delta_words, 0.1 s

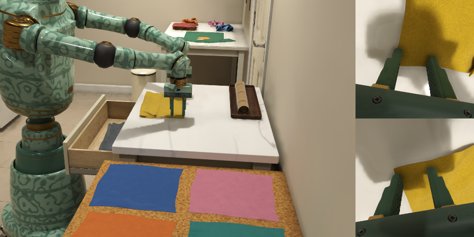R 11 611 1535, 1 100 0, -100 1 5, 35. L 17 611 1797, 0 100 0, -100 0 4, 36. Base. Camera 1461, 1 38 92, 100 -2 0

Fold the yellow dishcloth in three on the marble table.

R right 1 down 2 L down 2 B500500500
